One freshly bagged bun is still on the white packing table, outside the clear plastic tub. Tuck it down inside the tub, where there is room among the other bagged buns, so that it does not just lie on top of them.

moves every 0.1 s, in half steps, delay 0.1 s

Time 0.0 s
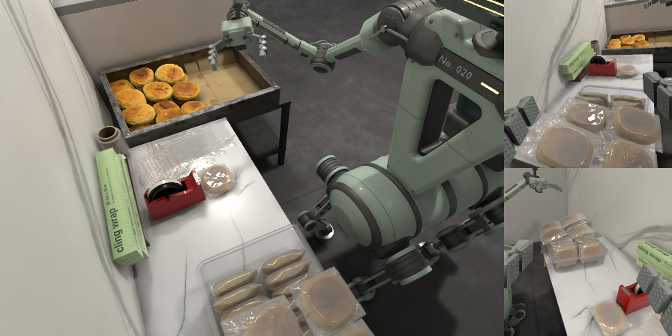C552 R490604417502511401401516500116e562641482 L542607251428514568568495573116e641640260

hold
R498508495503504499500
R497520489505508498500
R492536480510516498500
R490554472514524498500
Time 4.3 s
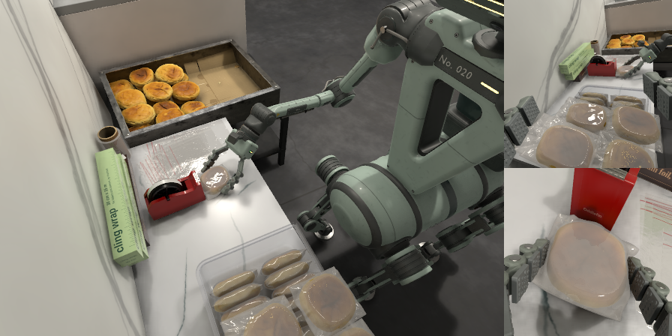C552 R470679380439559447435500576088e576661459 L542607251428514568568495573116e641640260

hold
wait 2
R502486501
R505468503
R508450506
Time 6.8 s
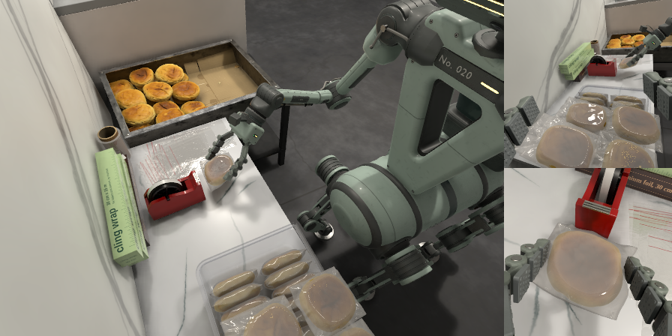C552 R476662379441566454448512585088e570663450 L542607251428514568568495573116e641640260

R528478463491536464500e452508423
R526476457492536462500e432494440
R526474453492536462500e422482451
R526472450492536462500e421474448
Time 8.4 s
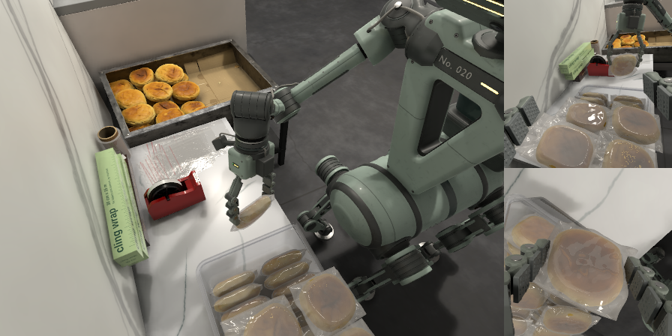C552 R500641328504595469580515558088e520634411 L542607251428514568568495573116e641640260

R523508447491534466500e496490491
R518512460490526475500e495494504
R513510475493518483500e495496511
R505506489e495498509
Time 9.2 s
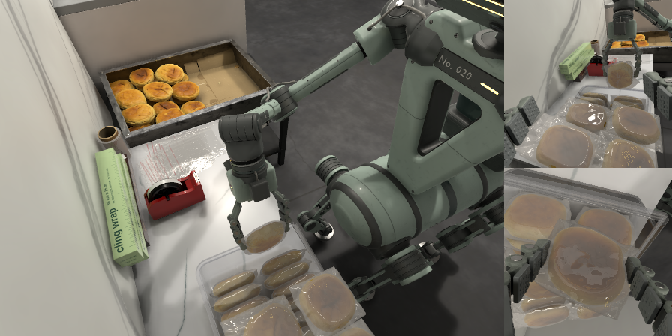C552 R504643319516591461592500539088e518632411 L542607251428514568568495573116e641640260

hold
hold
hold
hold
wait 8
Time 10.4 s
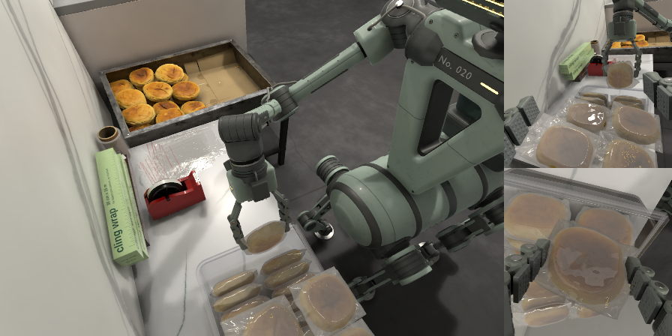C552 R504644319517591461592500539088e518632411 L542607251428514568568495573116e641640260

hold
hold
hold
hold
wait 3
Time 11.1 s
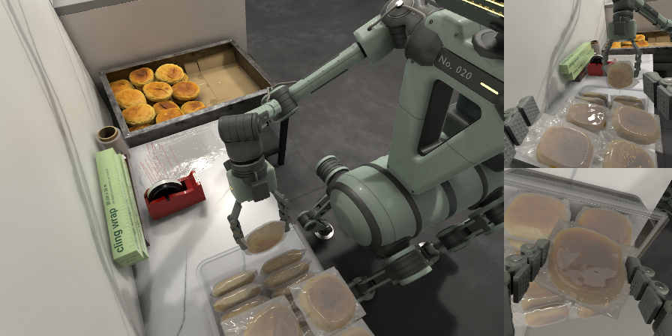C552 R504644319517591461592500539088e518632411 L542607251428514568568495573116e641640260

hold
hold
hold
hold
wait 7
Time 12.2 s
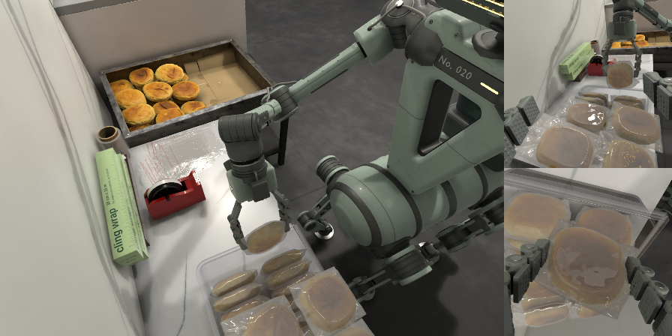C552 R504644319517591461592500539088e518632411 L542607251428514568568495573116e641640260

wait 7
R507514504
R512528506
R511540505
R507548504
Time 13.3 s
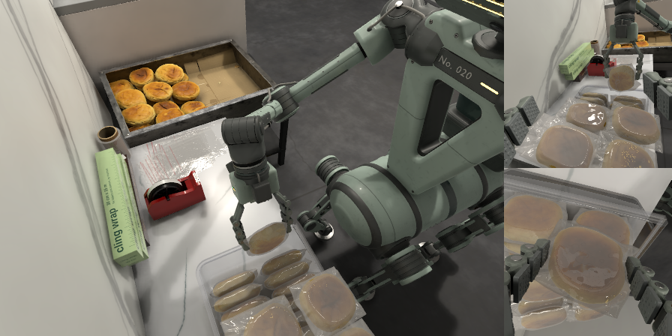C552 R506648319516591461592500539088e520635413 L542607251428514568568495573116e641640260

R504552500
R502552496
R502544496
R501536498
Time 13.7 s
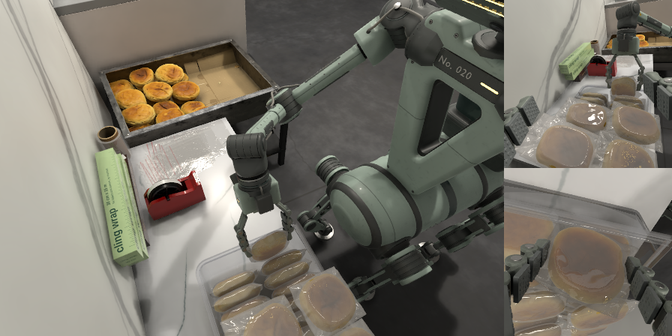C552 R507660319517591461592500539088e523639416 L542607251428514568568495573116e641640260

R501530498
R501528498
R501526498
R500522500
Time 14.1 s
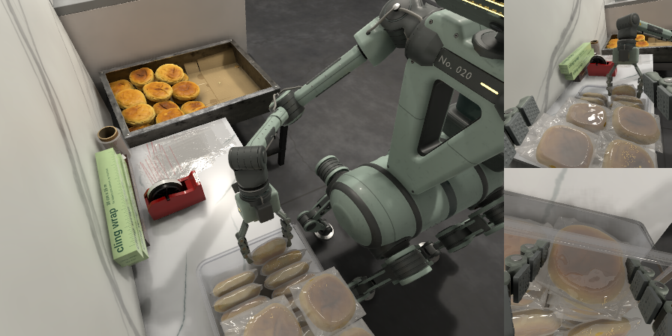C552 R507666319517591461592500539088e525641417 L542607251428514568568495573116e641640260

R500512500
R500504500
hold
hold
hold
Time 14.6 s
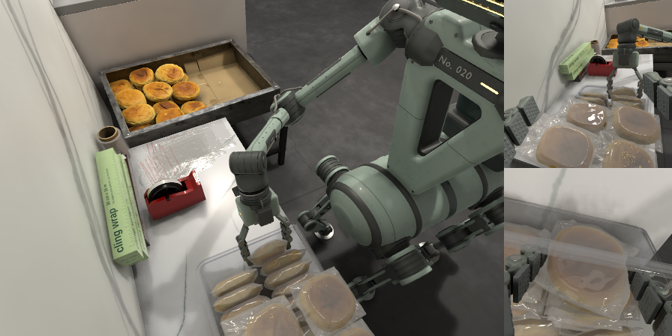C552 R507668319517591461592500539088e525642417 L542607251428514568568495573116e641640260

R500502500500500500522
hold
hold
R500500500
hold
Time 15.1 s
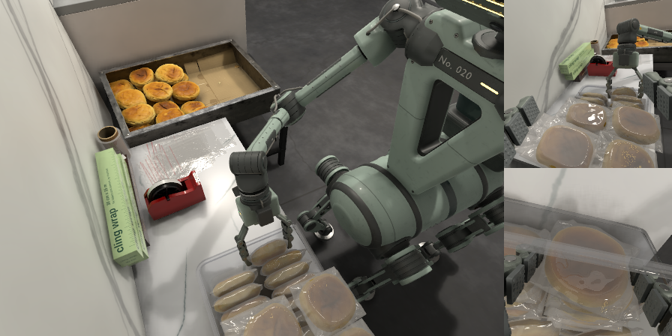C552 R507668319517591461592500539104e525642417 L542607251428514568568495573116e641640260

hold
R500498500
R500486500
R500470500
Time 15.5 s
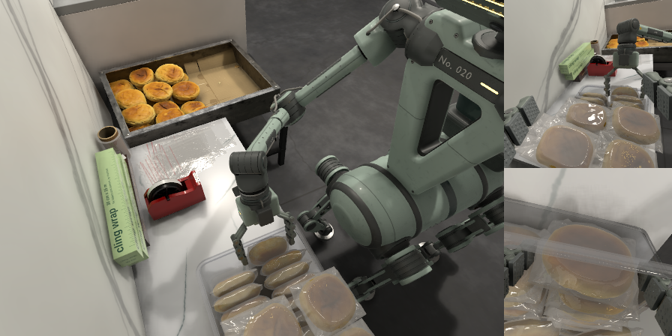C552 R507667319517591461592500539110e525642417 L542607251428514568568495573116e641640260

R500454500
R499442502500500500503
R496432507500500500503
R494428512500500500505
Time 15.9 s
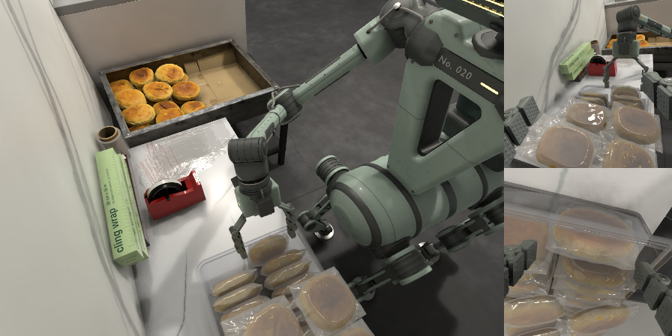C552 R507655319516591461592500539112e522637415 L542607251428514568568495573116e641640260

R493424519
R491424522500500500503e469456509
R493442519e471458512
R494462512e478466511
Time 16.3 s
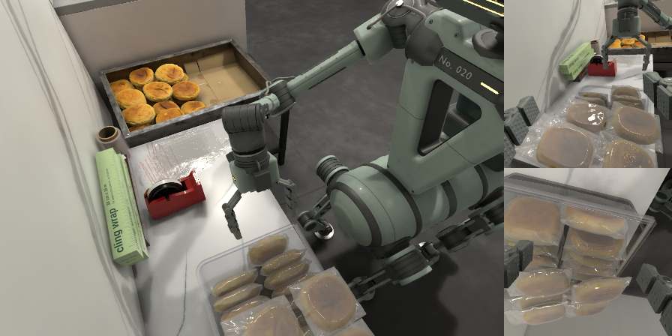C552 R505639324516591461592501539116e516629417 L542607251428513568568495573116e641640260

R497482505e486478509
R499494502
hold
hold
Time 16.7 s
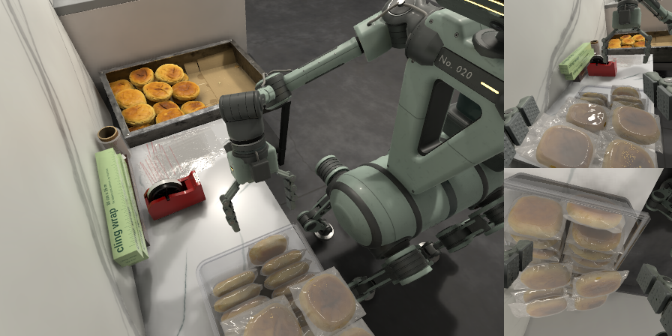C552 R505637324516591461592500539116e514626418 L542607251428514568568495573116e641640260

hold
hold
hold
hold
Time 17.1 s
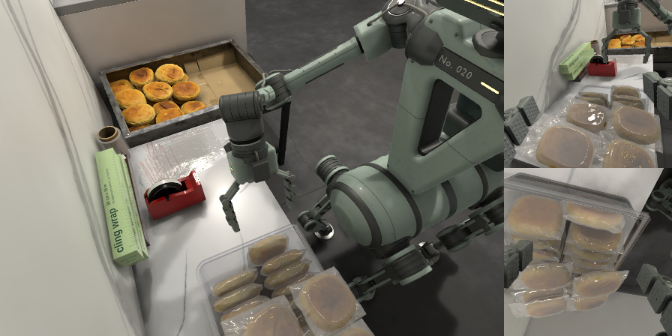C552 R505637324516591461592500539116e514626418 L542607251428514568568495573116e641640260

hold
hold
hold
hold
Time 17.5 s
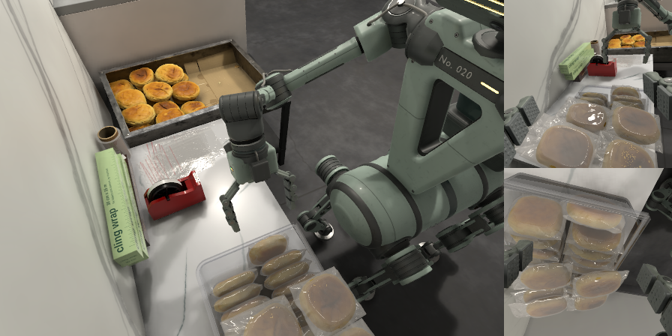C552 R505637324516591461592500539116e514626418 L542607251428514568568495573116e641640260

done
